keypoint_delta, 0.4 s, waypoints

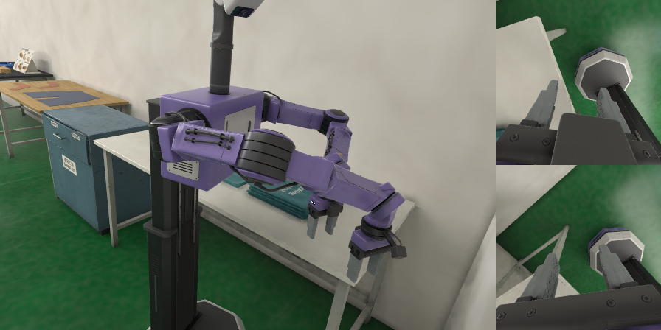R 345 540 650, 0 100 0, -91 0 -42, 59. L 272 540 825, 0 100 0, -91 0 -42, 58. Base. Camera 696, 3 38 92, 100 -9 0

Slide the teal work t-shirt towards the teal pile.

R500500501500500500500500499 L500500501 B511501603
